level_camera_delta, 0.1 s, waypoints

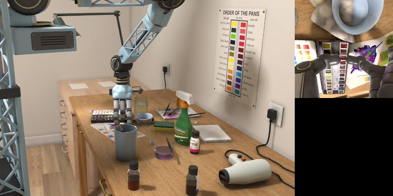R -115 545 1531, 2 100 -6, 6 -6 -100, 11, tips 0 -20 158, 30 115 165, 0 15 161, -30 116 164. Base. Camera 566, 0 27 96, 100 -1 0

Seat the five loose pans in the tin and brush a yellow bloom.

R500499500500500498489t500501499i500500500m500498498r500500500 B501500500
